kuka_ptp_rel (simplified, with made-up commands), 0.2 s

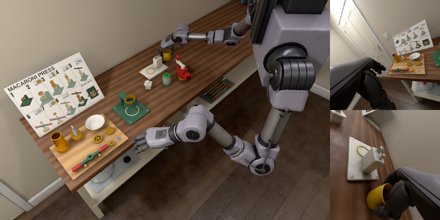R joints 8 38 73 34 -45 -18, 498 -591 872, 1 -24 -97, 100 7 0, 50, tips 15 12 124, 23 77 125, 5 77 125, -11 40 58, -27 38 53. L joints -2 16 135 12 -78 14, 471 297 1083, 28 -8 -96, -96 -2 -28, 96, tips 15 12 123, 26 -105 124, 5 -106 125, -16 -106 122, -40 -102 103. Torso joints 641. Base. Camera 350 791 1854, 8 -65 -75, -100 -9 -3

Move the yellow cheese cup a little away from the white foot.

R: PTP_REL {A1 -1.56, A2 2.55, A3 2.21, A4 2.47, A5 -0.67, A6 1.17}
R: GRIP(34.7)
L: PTP_REL {A1 -0.08, A2 0.17, A3 0.06, A4 0.07, A5 0.02, A6 0.12}
